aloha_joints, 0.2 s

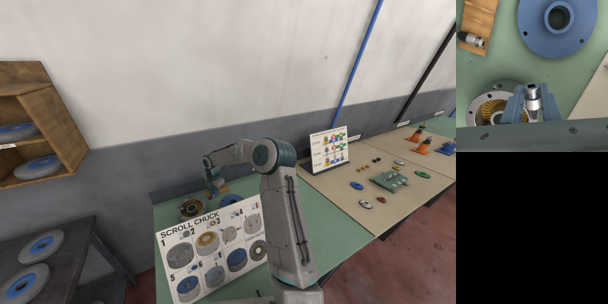R joints 5 45 35 90 -30 55 -96, 598 174 141, 0 0 -100, -70 -71 0, 21. Torso joints 599. Base. Camera 13 144 772, 85 -6 -53, -7 -100 0
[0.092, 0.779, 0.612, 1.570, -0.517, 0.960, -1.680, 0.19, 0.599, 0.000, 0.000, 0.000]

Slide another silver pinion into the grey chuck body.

[0.092, 0.787, 0.613, 1.579, -0.524, 0.949, -1.692, 0.00, 0.599, 0.000, 0.000, 0.000]
